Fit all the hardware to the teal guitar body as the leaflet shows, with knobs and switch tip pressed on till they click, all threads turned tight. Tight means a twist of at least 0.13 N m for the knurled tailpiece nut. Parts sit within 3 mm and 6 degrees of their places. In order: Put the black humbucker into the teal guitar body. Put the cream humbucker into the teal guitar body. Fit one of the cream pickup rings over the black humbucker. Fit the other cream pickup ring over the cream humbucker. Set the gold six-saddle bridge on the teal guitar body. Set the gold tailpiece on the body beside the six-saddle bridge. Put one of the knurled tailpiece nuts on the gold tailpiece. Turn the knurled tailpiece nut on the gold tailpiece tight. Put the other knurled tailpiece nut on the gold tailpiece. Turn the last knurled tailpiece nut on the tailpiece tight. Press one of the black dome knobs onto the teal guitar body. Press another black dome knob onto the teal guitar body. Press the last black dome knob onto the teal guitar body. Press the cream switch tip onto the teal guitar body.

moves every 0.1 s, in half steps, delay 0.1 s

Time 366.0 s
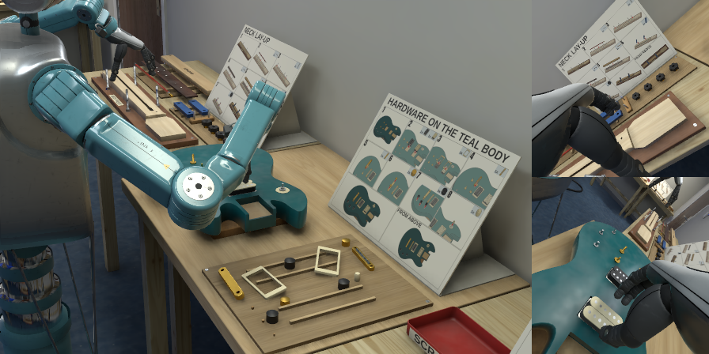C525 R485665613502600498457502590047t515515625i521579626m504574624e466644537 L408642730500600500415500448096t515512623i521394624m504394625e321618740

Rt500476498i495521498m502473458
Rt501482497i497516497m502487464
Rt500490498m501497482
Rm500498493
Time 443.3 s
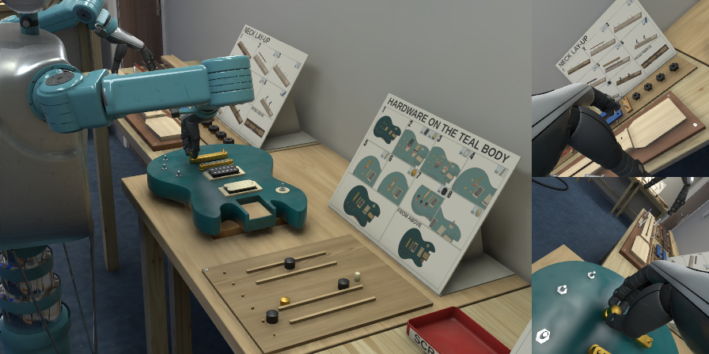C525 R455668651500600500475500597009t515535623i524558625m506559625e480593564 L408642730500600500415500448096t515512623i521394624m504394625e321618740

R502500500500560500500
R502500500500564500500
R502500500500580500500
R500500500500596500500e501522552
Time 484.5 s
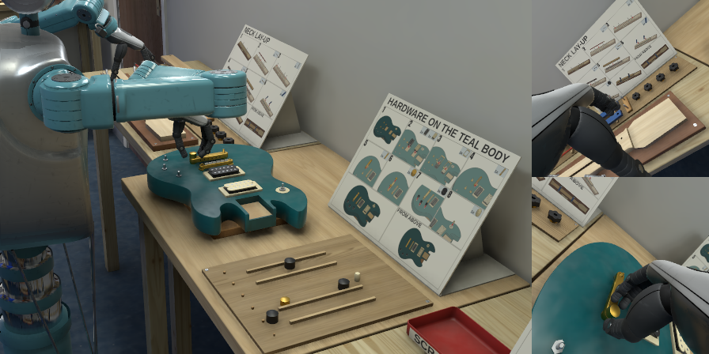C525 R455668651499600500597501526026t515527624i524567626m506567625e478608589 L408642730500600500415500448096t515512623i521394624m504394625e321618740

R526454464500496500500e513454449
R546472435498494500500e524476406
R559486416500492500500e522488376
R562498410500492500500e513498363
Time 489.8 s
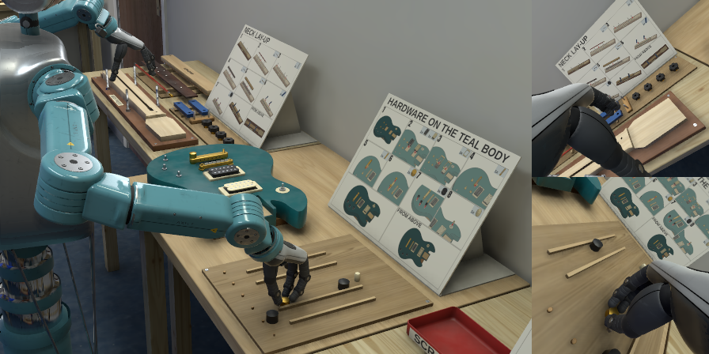C525 R508685520500600500578500562010t515533624i524557625m506559625e423617492 L408642730500600500415500448096t515512623i521394624m504394625e321618740

R498500504
R495500512e498504500
R493500513e498506500
Rt501505499i500498499
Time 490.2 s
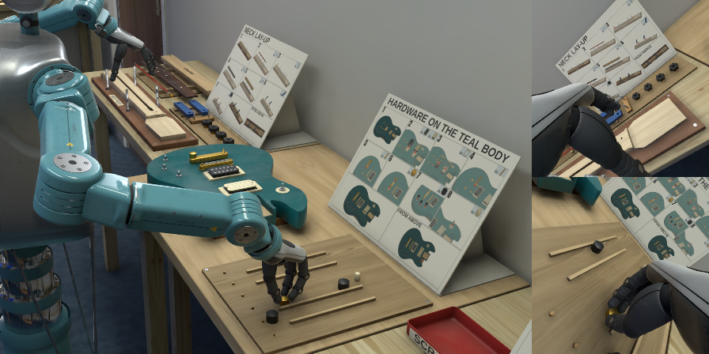C525 R507685522500600500578500562010t515534624i524556625m506560625e422618492 L408642730500600500415500448096t515512623i521394624m504394625e321618740

R498502502t501504499
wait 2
Rt500502500i500499500m500499500
Rt500501500i499500500m500501500
Rt500499500i500501500
Rt500499500i500502500m500502500
Rt500498500i500502500m500502500
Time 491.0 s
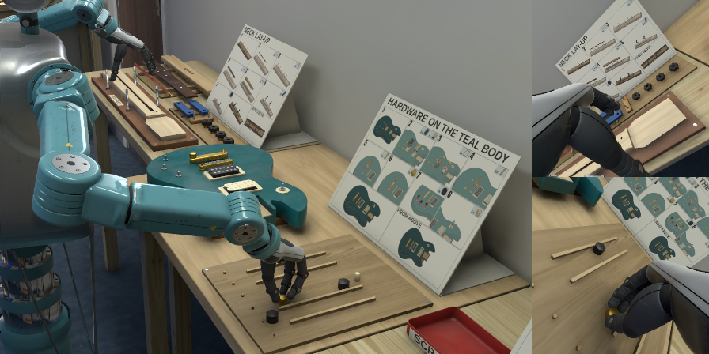C525 R507685522500600500578500562014t515531625i524558625m506561625e422618492 L408642730500600500415500448096t515512623i521394624m504394625e321618740

Rt500497500i500503500m500503500
Rt500492500i500511500m500508500
Rt501494500i500510500m500506500
hold
hold
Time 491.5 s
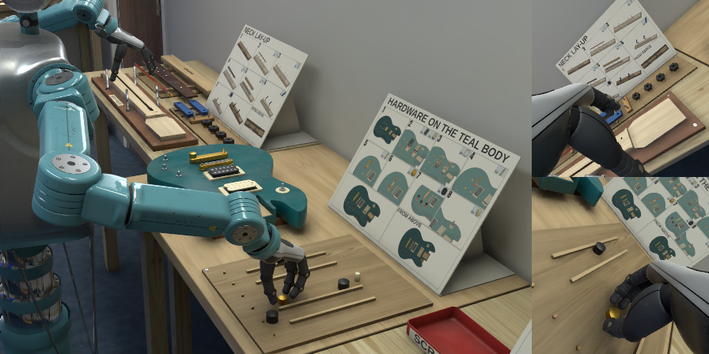C525 R507685522500600500578500562027t515526625i524566625m506568625e422618492 L408642730500600500415500448096t515512623i521394624m504394625e321618740

Rm500501500
hold
R500490500
R500470500
R500460500
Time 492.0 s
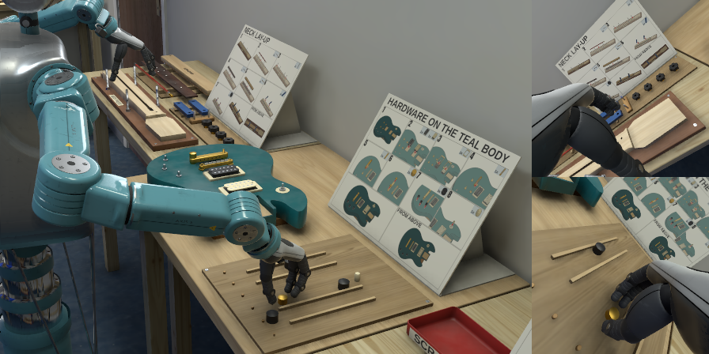C525 R507683522500600500578500562030t515524625i524569625m506569625e421617492 L408642730500600500415500448096t515512623i521394624m504394625e321618740

R502460500
R502470500
hold
hold
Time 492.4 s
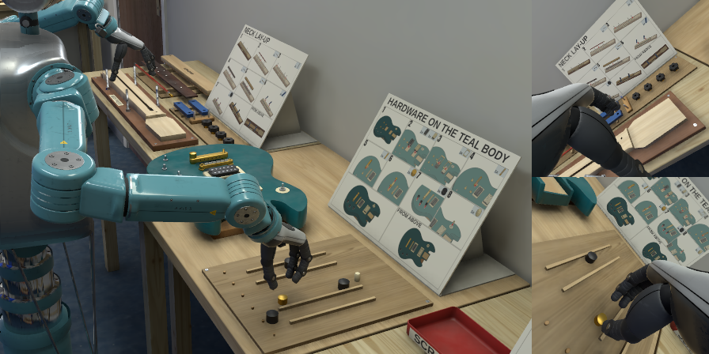C525 R507676522500600500578500562030t515524625i524569625m506569625e421616492 L408642730500600500415500448096t515512623i521394624m504394625e321618740

R500500500
hold
R500506500
R498520498500500502500
R498532496
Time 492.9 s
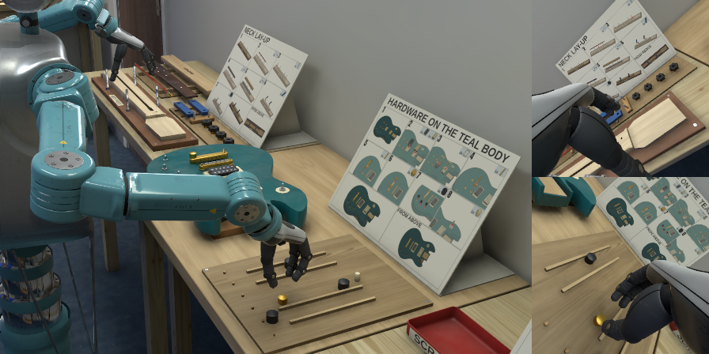C525 R507677522500600500578500562030t515524625i524569625m506569625e421616492 L408642730500600500415500448096t515512623i521394624m504394625e321618740

R500538498
R500536500
R500530500
R500520500e502510502
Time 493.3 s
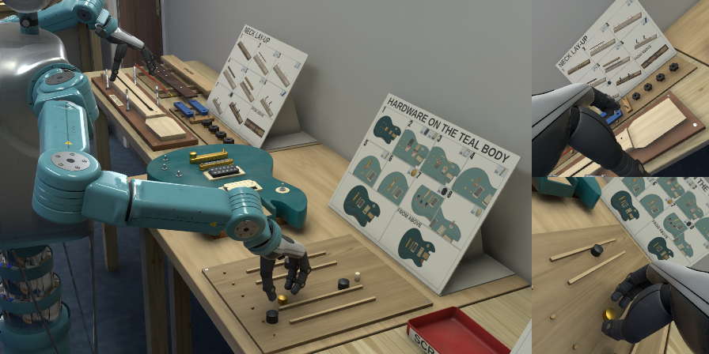C525 R506684522499600500578501562030t515524625i524569625m506569625e422617492 L408642730500600500415500448096t515512623i521394624m504394625e321618740

hold
R500502500
hold
hold
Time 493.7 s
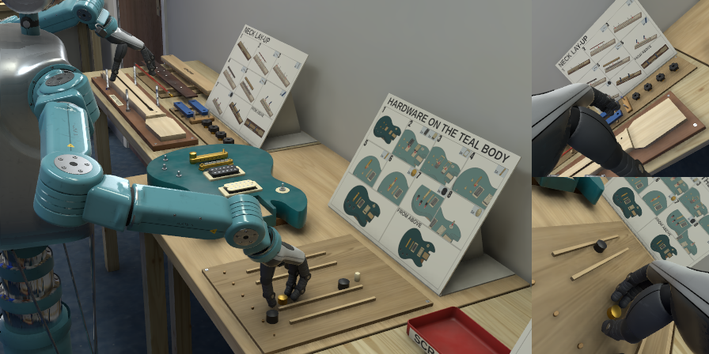C525 R507686522499600500578501562030t515524625i524569625m506569625e422618492 L408642730500600500415500448096t515512623i521394624m504394625e321618740

Rt500506500i500495500m500495500
hold
Ri500495500m500495500
Rt500505500i500494500m500495500
Rt500504500i500495500m500495500
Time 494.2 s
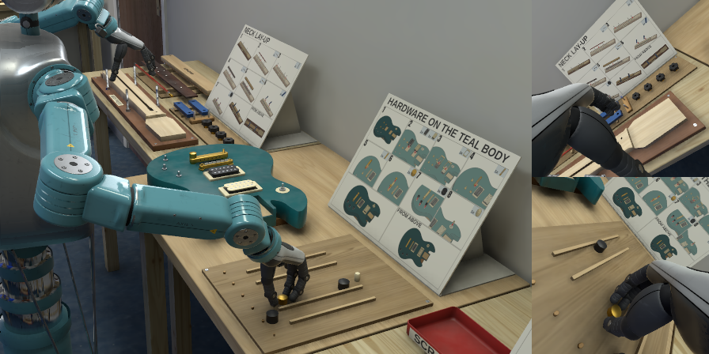C525 R507686522499600500578501562019t515530625i524564625m506564625e422618492 L408642730500600500415500448096t515512623i521394624m504394625e321618740

Rt500505500i500494500m500495500
Rt500505500i500494500m500495500
Rt500501500i500494500m500499500
Rt500506498i499498499m500498499
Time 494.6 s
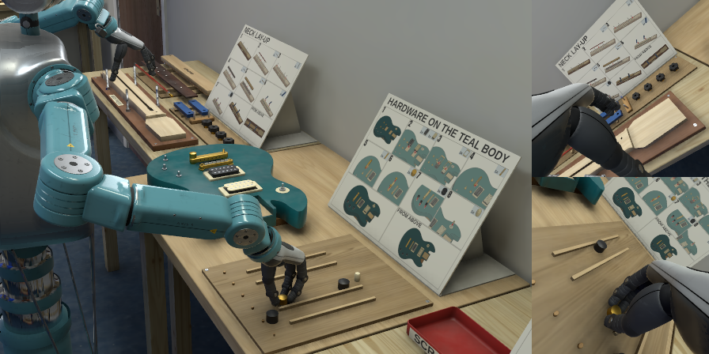C525 R507686522499600500578501562012t515532625i524559626m506560626e422618492 L408642730500600500415500448096t515512623i521394624m504394625e321618740

Rt501511496i498497498m500496497
Rt501514495i498497497m500494497
Rt500510497i499496498m500495498
R500486500t500508498
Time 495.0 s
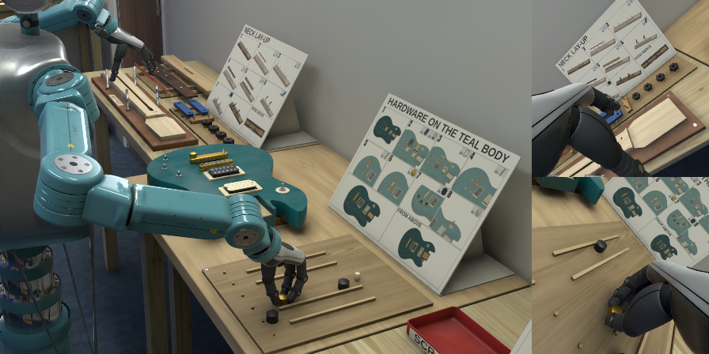C525 R507686522499600500578501562010t516535624i524558625m507560625e422618492 L408642730500600500415500448096t515512623i521394624m504394625e321618740

R500460500
R498434506500488500500
R495414518500466500500
R491412541500452500500t500510497m499494498
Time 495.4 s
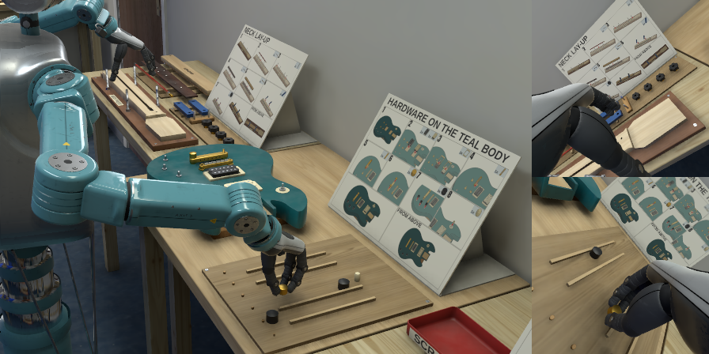C525 R506676523499600500574501567010t516534624i524558625m507560625e422617492 L408642730500600500415500448096t515512623i521394624m504394625e321618740

R484424567500446500500t500512496i499495498m499494497
R480442588500444502500t501513496m500493497
R476462598500444502500e549492517
R473480604500444502500t500512496e551494519
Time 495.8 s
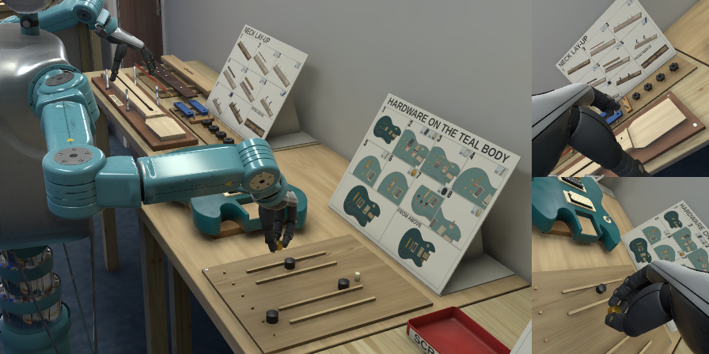C525 R503661538499600499542501591009t516535624i524558625m506559625e430615494 L408642730500600500415500448096t515512623i521394624m504394625e321618740

R473492608500446502500
R473498608500446502500
R473500608502446502500
R471500608502446502500
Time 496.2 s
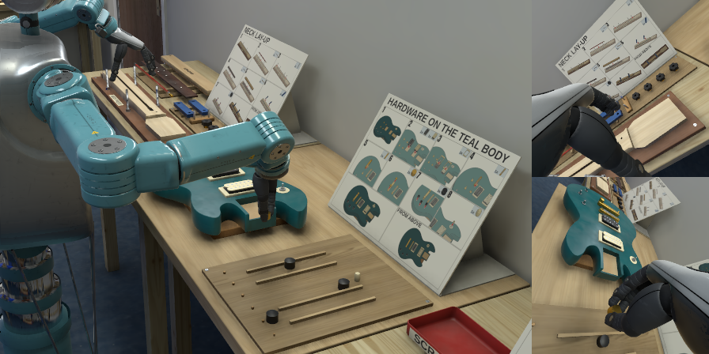C525 R498660561499600499503501600009t516535624i524558625m507559625e443611500 L408642730500600500415500448096t515512623i521394624m504394625e321618740

R471500608502444500500
R473500608502444500500
R473500606500446502500
R473500606500446502500e576474585
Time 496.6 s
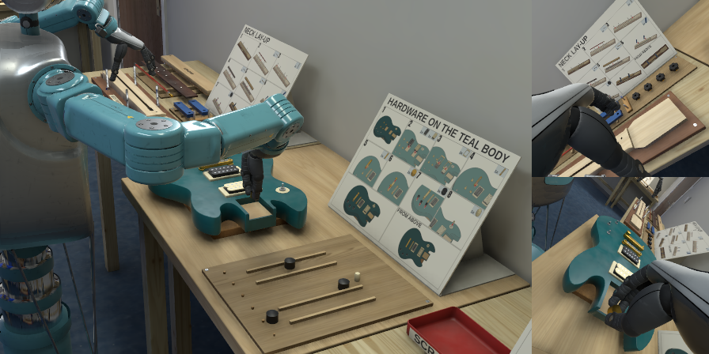C525 R492660584499600499462501593009t516535624i524558625m507559625e460607513 L408642730500600500415500448096t515512623i521394624m504394625e321618740

R473500608502446500500e570476596
R473498608502446500500e563480604
R473500606502446502500e556484615
R473500608502446500500
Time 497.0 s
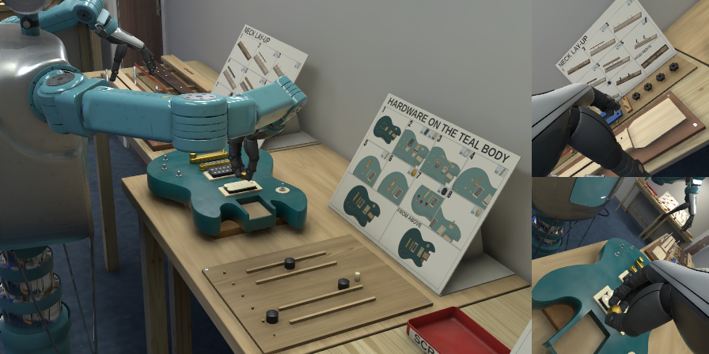C525 R487660607498600499429500570009t516535624i524558625m507559625e475602535 L408642730500600500415500448096t515512623i521394624m504394625e321618740

R471500608502446500500
R471500608502446500500
R473500606502446500500e511504644
R473500608500446500500e496506653
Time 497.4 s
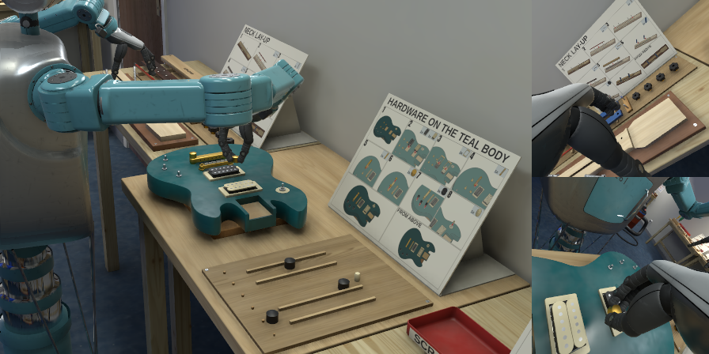C525 R481660630498600499407498536009t516535624i524558625m507559625e481602565 L408642730500600500415500448096t515512623i521394624m504394625e321618740

R473500608500446500500e478508654
R473504602502450500500e464512651
R476504592502454500500e447514640
R481514569502464500500
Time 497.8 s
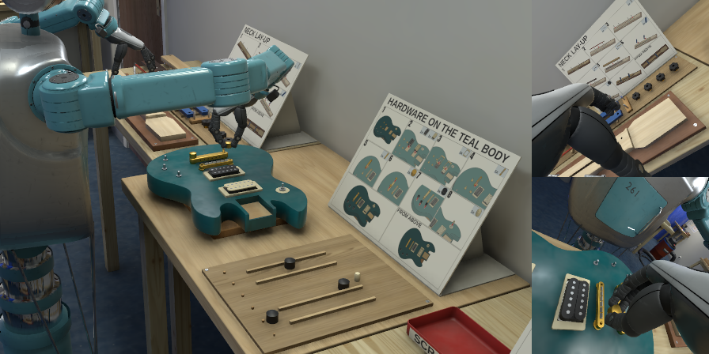C525 R476660653497600499400497498009t516535624i524558625m507559625e475605597 L408642730500600500415500448096t515512623i521394624m504394625e321618740

R489526541502478498500
R497528516500490498500
R500514504
hold
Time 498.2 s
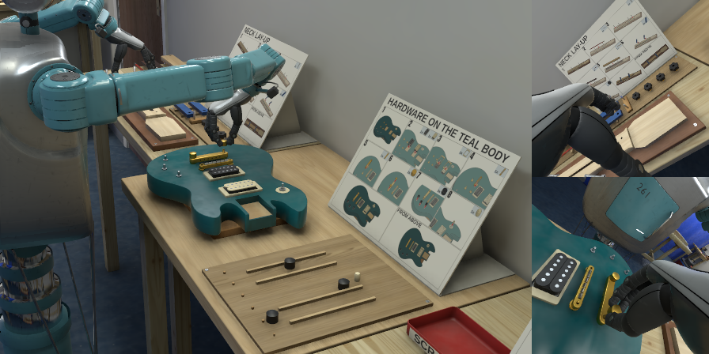C525 R474665660497600499401497484009t516535624i524558625m507559625e469609607 L408642730500600500415500448096t515512623i521394624m504394625e321618740

hold
hold
R500506500502500500500
R500512500
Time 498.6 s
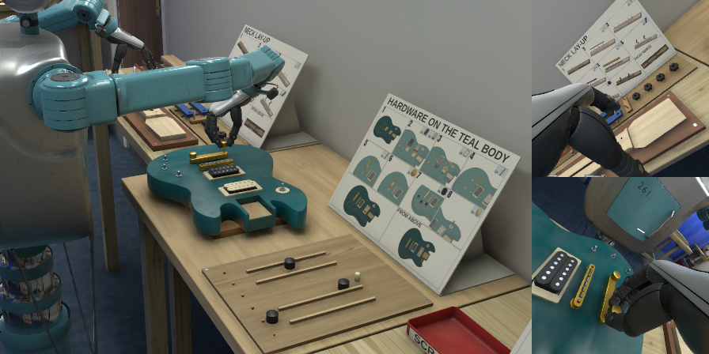C525 R474665660498600500401498484009t516535624i524558625m507559625e470609606 L408642730500600500415500448096t515512623i521394624m504394625e321618740

R500514500
R500512502
R500508500
hold
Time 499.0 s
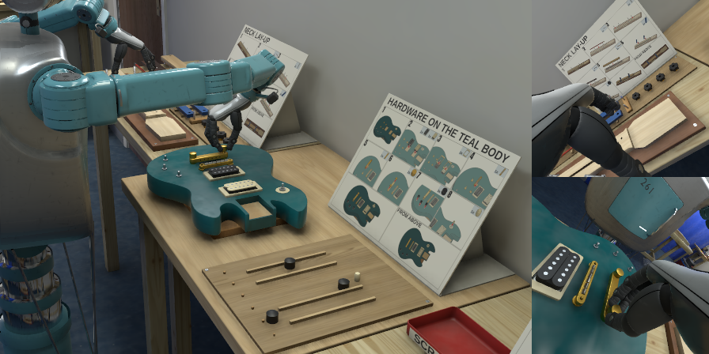C525 R474668660498600500401498484009t516535624i524558625m507559625e470610606 L408642730500600500415500448096t515512623i521394624m504394625e321618740

hold
R500500500500540496500t499512496i499495499m499492496
R500502500500582494500t499513496e552482408
R500500498500600496500
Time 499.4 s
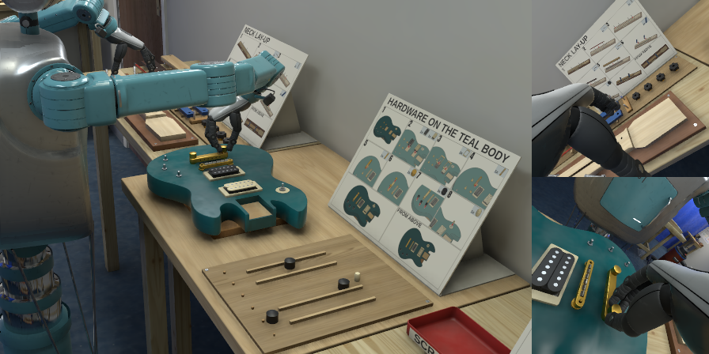C525 R474668660500600500401501512009t516535624i524558625m506559625e475609597 L408642730500600500415500448096t515512623i521394624m504394625e321618740

R500500500500602500500e539476395
R500502500502600500500
R502500500502600500500e517460417
R502500500502598502500
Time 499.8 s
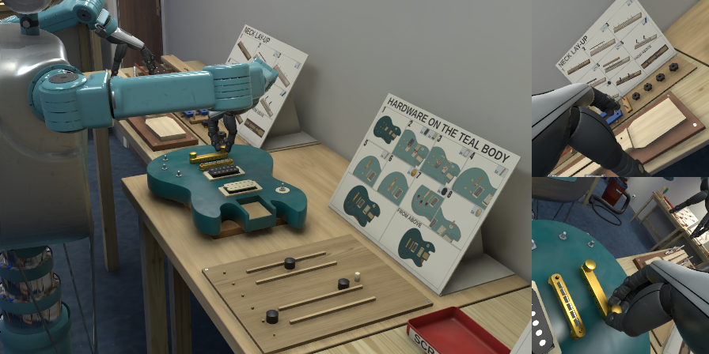C525 R474668660501600499435502576009t515535624i524558625m506559625e481602577 L408642730500600500415500448096t515512623i521394624m504394625e321618740

R500500500502592502500e494422462
R500500500502568500500
R500500500502542500500
R502500502500528500500
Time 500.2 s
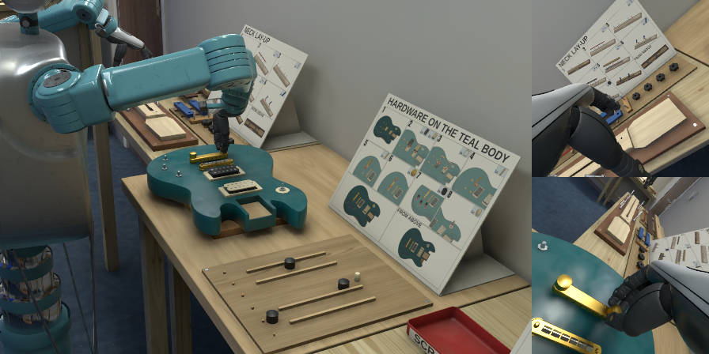C525 R474668660500600500480500598009t515535624i524558625m506559625e479588573 L408642730500600500415500448096t515512623i521394624m504394625e321618740

R502500502500522500500
R500500502500522500500
R500500502500522500500
R500500502500522500500
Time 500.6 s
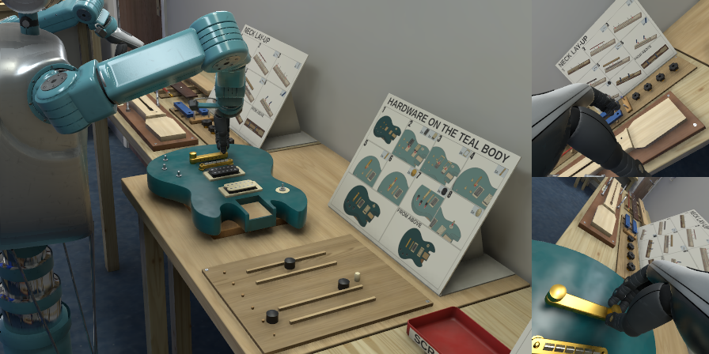C525 R474668660500600500497500600009t515535624i524558625m506559625e475579577 L408642730500600500415500448096t515512623i521394624m504394625e321618740

R502500500500524500500e463446541
R502500500500524500500e470462532
R502502500498524500500e487484515
R500502500500528500500e511514489
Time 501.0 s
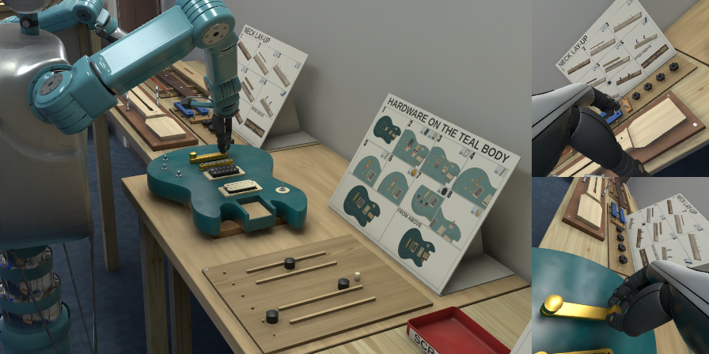C525 R474668660500600499513501599009t515535624i524558625m506559625e469571584 L408642730500600500415500448096t515512623i521394624m504394625e321618740

R500500500500530500500e526534472
R502500500500528500500t500511497m500494498
R502500500500528500500t500510497i499496499m500495498
R502500500500528500500
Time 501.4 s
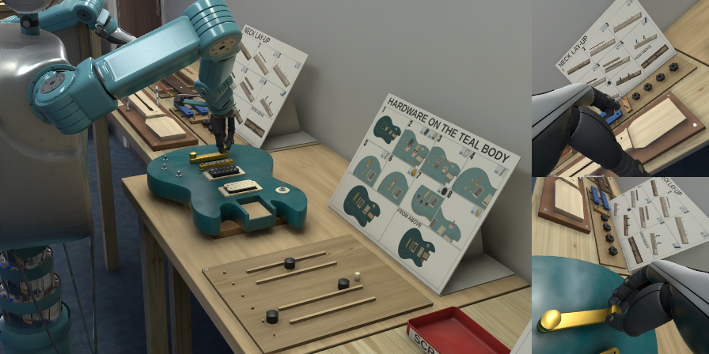C525 R474668660500600499534501594009t515535624i524558625m506559625e473577579 L408642730500600500415500448096t515512623i521394624m504394625e321618740

R502502502500532500500t500511496i499495498m500494497e512524497
R500502502500554500500t500512496e520546499
R500500500500582500500t501514495m500493497
R502500500500596500500
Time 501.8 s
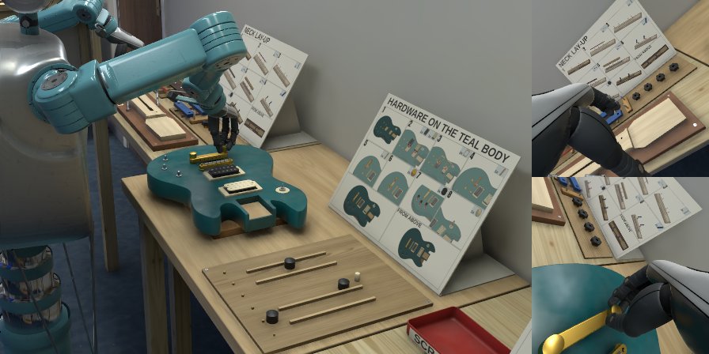C525 R474668660499600499568501573009t515535624i525557625m507559625e476584581 L408642730500600500415500448096t515512623i521394624m504394625e321618740

R500500502500600498500i498495498
R502500502500600498500
R502500502500596500500e481534569
R500500500500564500500
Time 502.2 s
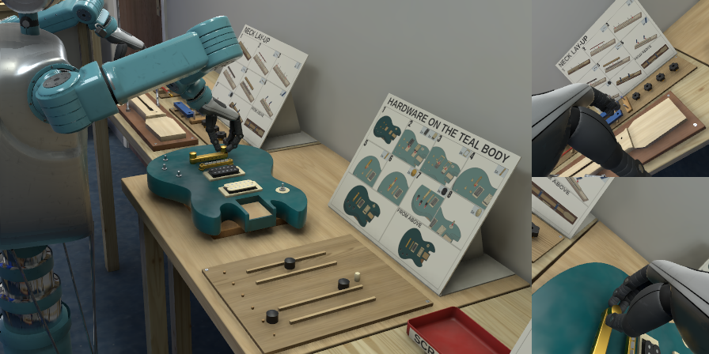C525 R474668661499600500600501510009t515534624i524557625m507559625e473589596 L408642730500600500415500448096t515512623i521394624m504394625e321619740

R500500500
hold
hold
Rt501511497i499496499m499494498
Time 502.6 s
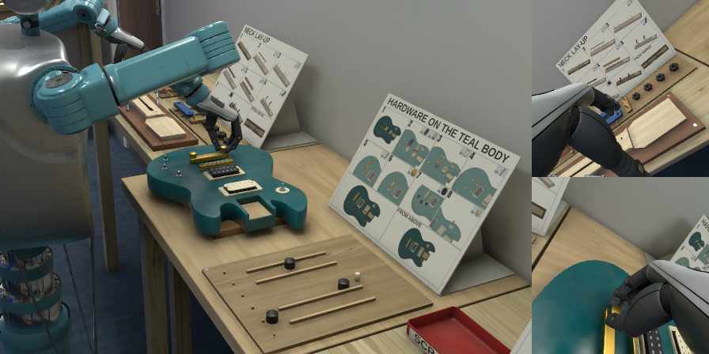C525 R474668661500600500600500499009t515534624i524558625m506559625e472590598 L408642730500600500415500448096t515512623i521394624m504394625e321619740

Rt500504499i500498500m500498499
Rt500499500i500501500m500501500
R502500500500492500500t500499500
R502500500500458500500t500498500i500502500m500502500
R502500498500420500500t500498500i500503500m500503500
R502500496500402500500t500496500i500505500m500505500e527488420
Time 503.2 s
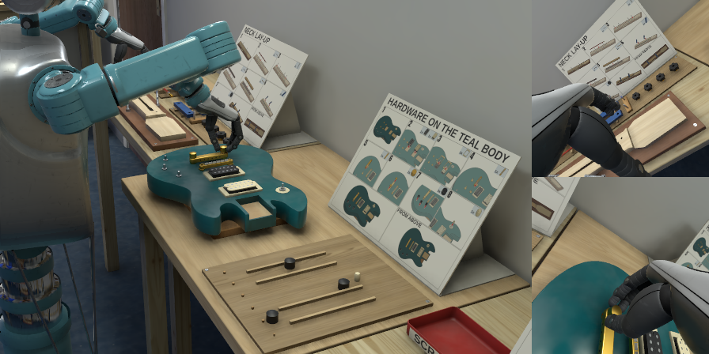C525 R474668661500600500598500520014t515532624i524559625m507561625e475590591 L408642731500600500415500448096t515512623i521394624m504394625e321619740

R500500498500398500500t500496500i500505500
R500500500500396500500e521494420
R500502498500398502500t500499500
R502500498500416502500
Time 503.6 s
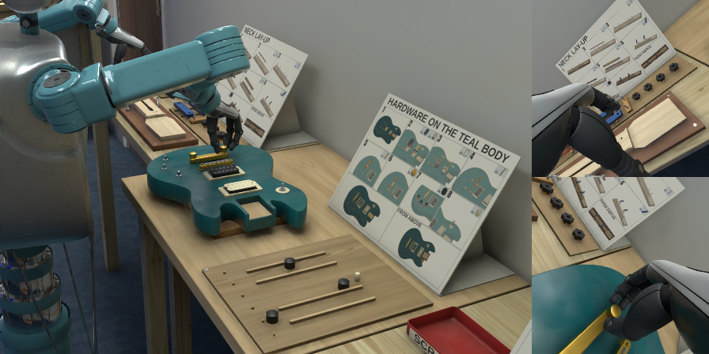C525 R474668660500600499558501581022t515528624i524564625m507565625e478588575 L408642730500600500415500448096t515512623i521394624m504394625e321618740

R502498500502436500500e493474488
R500500500500448500500
R500498502500450500500e498494498
R502500502500450500500e515538481
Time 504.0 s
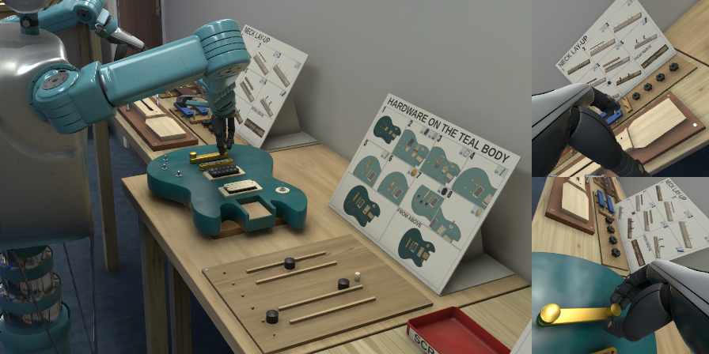C525 R474668660500600499515501599023t515528624i524565625m507565625e477584574 L408642730500600500415500448096t515512623i521394624m504394625e321618740

R504500502500448500500e524576470
R502500500500446500500e521586479
R500502498500444500500e515592487
R500500500500430500500e507590510
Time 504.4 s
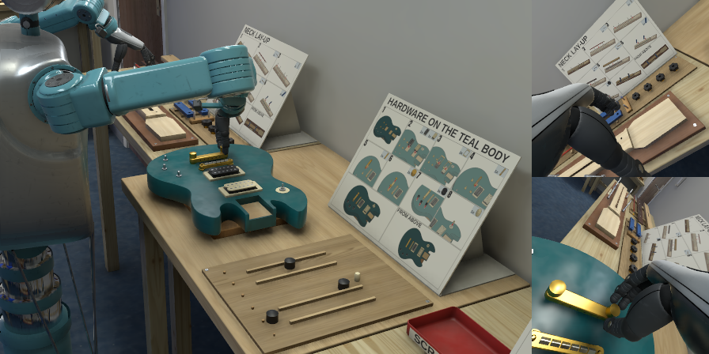C525 R474668660500600499482501598023t515528624i524565625m507566625e481596570 L408642730500600500415500448096t515512623i521394624m504394625e321618740

R502502500500414500500
R500500502500402500500
R498502502500398500500
R498500502500396500500
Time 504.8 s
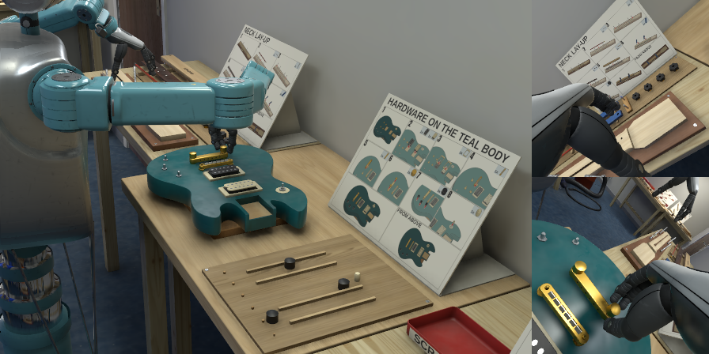C525 R474668660500600500423500564023t515528624i524565625m507566625e480613581 L408642730500600500415500448096t515512623i521394624m504394625e321618740

R500500502500396498500e463500613
R500500502498396498500
R500498502498398496500e439484612
R498498500498430496500
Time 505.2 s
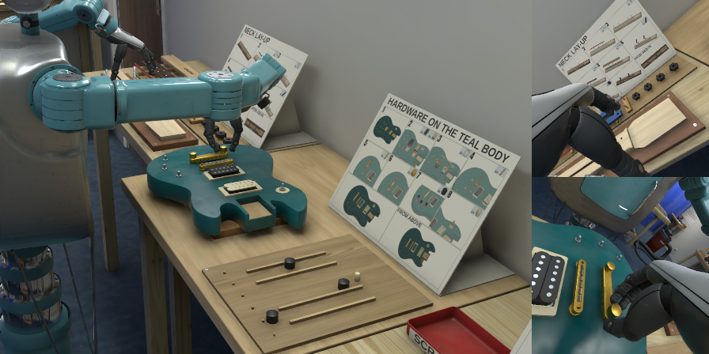C525 R474668661499600501400499503023t515528625i524565625m507566625e474614599 L408643730500600500415500448096t515512623i521394624m504394625e321619740

R500498500498470496500
hold
R504500500
hold
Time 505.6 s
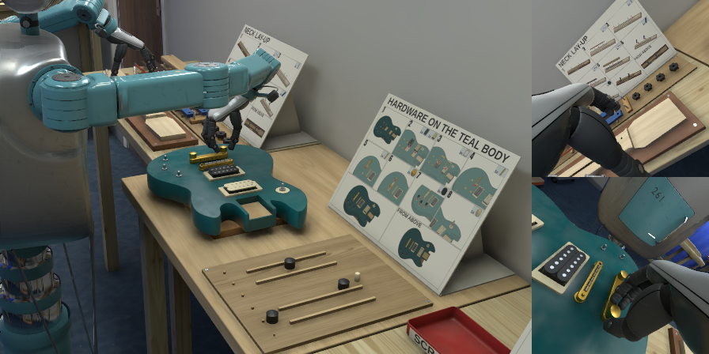C525 R474668661499600500404499472023t515528625i524565625m507566625e468612609 L408642730500600500415500448096t515512623i521394624m504394625e321618740

Rt501503500i500499500m500499500
Rt501506500i500495500m500495500
R500500500502500498500
R500498502t500505500i500495500m500495500
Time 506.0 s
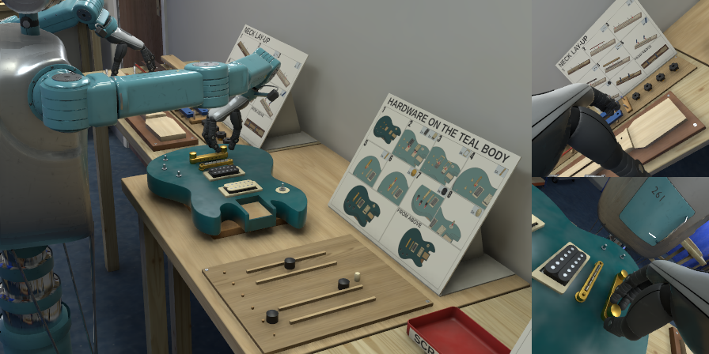C525 R474668661500600500404500472016t515531625i524562625m507563625e468612609 L408642730500600500415500448096t515512623i521394624m504394625e321618740

R500498500500502498500t500505500i500495500m500495500
Rt500505500i500499500m500499500
R502500500500504500500t500504498i499498499m500498499
R502500500500534500500t501510496i498496498m500496498
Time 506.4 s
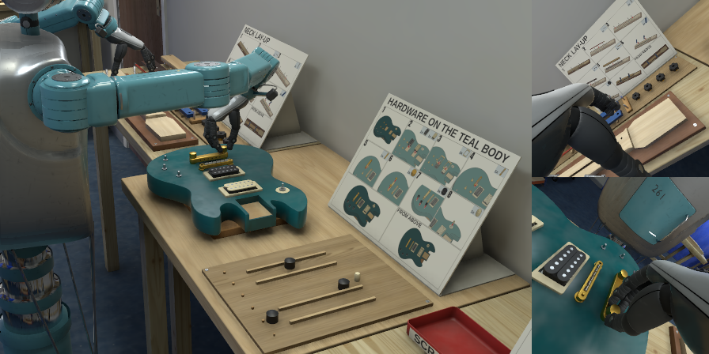C525 R474667661501600500404501473011t515534625i525560626m507560626e469612608 L408642730500600500415500448096t515512623i521394624m504394625e321618740

R502502500500574500500t501514494i498492497m499493496
R500500498502596500500m499494497e556498400
R500500500502602502500t501512496
R500500500502604502500e537488393
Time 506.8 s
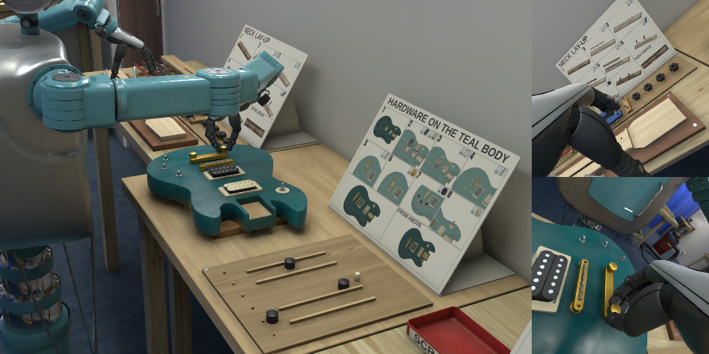C525 R474668660502600499403502526009t515536624i524560625m506559625e478612589 L408642730500600500415500448096t515512623i521394624m504394625e321618740

R500498500502604502500
R500498500502602500500
R500500502502600500500e508444437
R500498502502590500500
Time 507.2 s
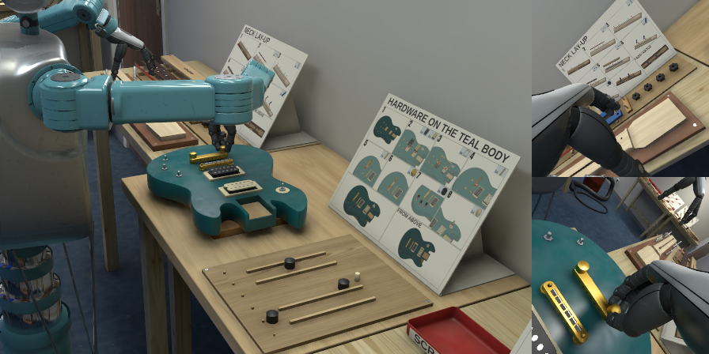C525 R474668660501600498447502585008t515536624i524559625m506559624e481605572 L408642730500600500415500448096t515512623i521394624m504394625e321618740

R500498502502576502500
R500498502502566502500
R500500500502562502500e492458503
R500500500500564500500e500500500
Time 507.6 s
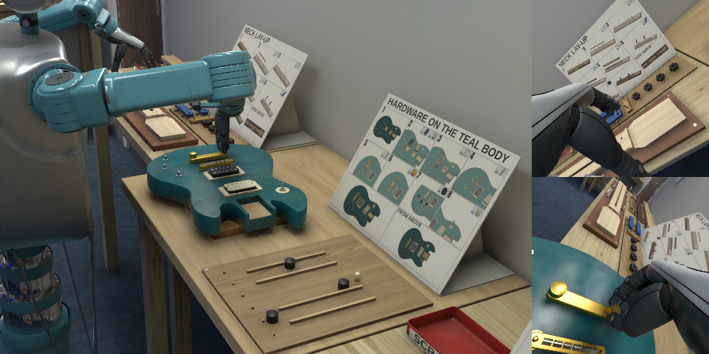C525 R474668660500600498494502600008t515535624i524559625m506558624e480595569 L408642730500600500415500448096t515512623i521394624m504394625e321618740

R500500502500568500500
R502498502500574500500
R500498502500588500500
R500500502502600500500
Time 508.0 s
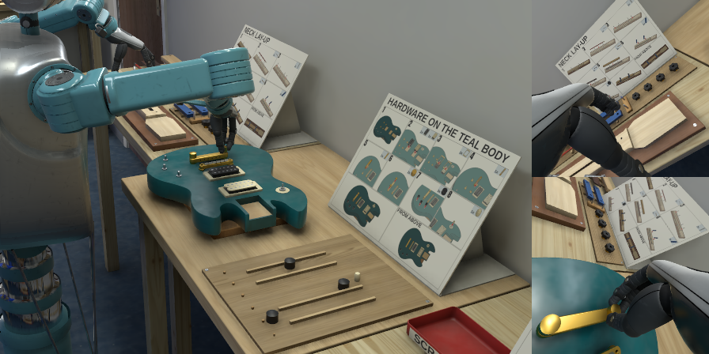C525 R474668660499600498542502591008t514536624i524559625m506559624e480595571 L408642730500600500415500448096t515512623i521394624m504394625e321618740

R502498502502604500500e485504577
R502498502500604500500
R502498504500604498500
R502498502500588498500e473506574
